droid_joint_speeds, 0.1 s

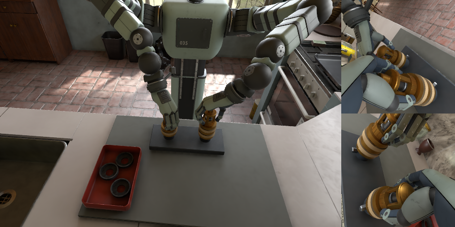R joints 132 25 43 114 27 4 -40, 501 -69 106, 0 -1 -100, 80 59 -1, 40, tips 13 14 104, 18 67 105, 3 66 105, -11 61 102. L joints 121 29 55 92 29 -41 -101, 501 66 134, 0 0 -100, 4 100 0, 40, tips 13 -16 105, 17 -69 105, 3 -68 106, -11 -61 102. Torso joints 780. Base. Camera 994 -29 610, -73 -5 -69, -8 100 1

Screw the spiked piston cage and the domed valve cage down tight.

[-0.24, -0.02, -0.22, -0.76, -0.73, -1.61, -1.92, 0.46, 0.000, 0.000, 0.000, 0.000, 0.000, 0.000, 0.000, 0.000, 0.000, 0.000, 0.000, 0.000, 0.18, 0.21, 0.18, 0.92, 0.38, 1.76, 2.06, 0.45, 0.000, 0.000, 0.000, 0.000, 0.000, 0.000, 0.000, 0.000, 0.000, 0.000, 0.000, 0.000, 0.000, 0.000, 0.000, 0.00]
